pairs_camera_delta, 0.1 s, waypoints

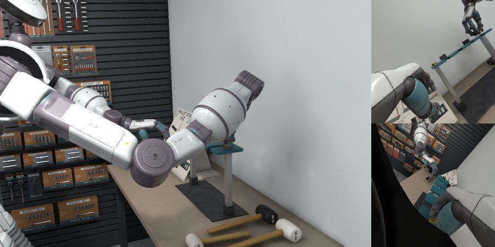R 156 70 1474, 3 98 21, -37 -19 91, 17, tips 21 38 153, 30 76 154, 5 75 155. L -114 93 1852, 59 77 23, -80 60 4, 34, tips 21 -31 153, 29 -85 154, 6 -85 154. Base. Camera 693, -4 -98 -22

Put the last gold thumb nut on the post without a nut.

R: position x=+0 y=+2 z=+1 rotation rx=+0.1 ry=+0.1 rz=-0.7 grip=-14 thumb thumb_x=+2 thumb_y=+17 thumb_z=-5 index index_x=-1 index_y=-11 index_z=-3 middle middle_x=+0 middle_y=-5 middle_z=-2 | L: position x=+0 y=+0 z=+0 rotation rx=+0.0 ry=-0.5 rz=+0.5 grip=+1 thumb thumb_x=+0 thumb_y=+0 thumb_z=+0 | base forward=+0 left=+0 turn_left=+0.0
